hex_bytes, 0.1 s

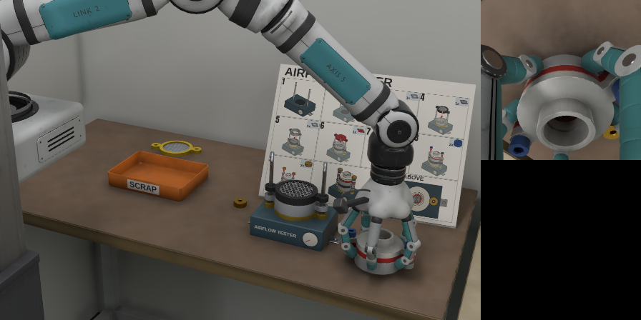R 267 656 1080, 0 100 0, 41 0 91, 80, tips 0 -40 146, 42 -14 146, 30 42 146, -30 43 146, -42 -13 146. Camera 690, 1 40 91, 100 -2 0

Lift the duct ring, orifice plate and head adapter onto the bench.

7FF7FA81C80080080095D800800800800800800800800800800800800800800800
